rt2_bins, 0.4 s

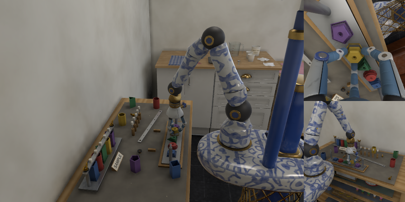R 357 -129 937, 0 -1 -100, -51 86 -1, 37, tips 0 -27 146, 23 13 146, -23 13 147. Base. Camera 253 993 1681, 18 -88 -45, -98 -18 -4

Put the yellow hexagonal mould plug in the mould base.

0 128 129 122 127 126 130 215 128 128 128 128 128 128 128 128 128 128 128 128
